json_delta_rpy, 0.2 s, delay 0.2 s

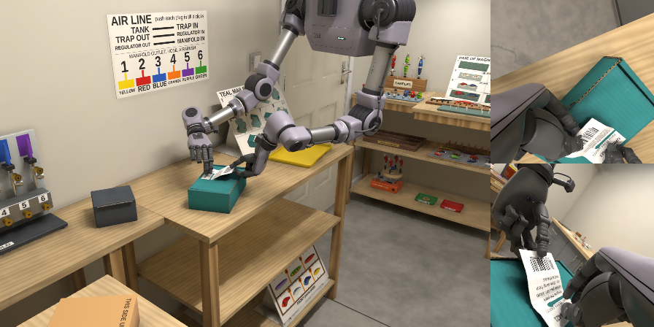R 561 -37 88, 12 41 -91, 24 87 42, 4, tips 15 38 123, 21 57 125, 5 58 125, -11 40 66, -27 37 60. L 492 22 102, 56 -77 -32, 17 -27 95, 0, tips 16 -41 125, 21 -54 126, 5 -54 125, -12 -43 55, -28 -40 51. Base. Camera 1132 1118 638, -49 -79 -38, -85 53 0

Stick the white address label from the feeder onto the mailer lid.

{"right": {"grip": 0.21}, "left": {"position": {"x": 0.5, "y": 0.2, "z": 0.2}, "grip": 0.18, "thumb": {"thumb_x": 0.0, "thumb_y": 6.5, "thumb_z": -1.0}, "index": {"index_x": 0.6, "index_y": -6.8, "index_z": -1.1}, "middle": {"middle_x": 0.0, "middle_y": -6.6, "middle_z": -0.4}, "ring": {"ring_x": -0.1, "ring_y": 1.5, "ring_z": 5.1}, "little": {"little_x": -0.2, "little_y": 1.1, "little_z": 4.0}}}
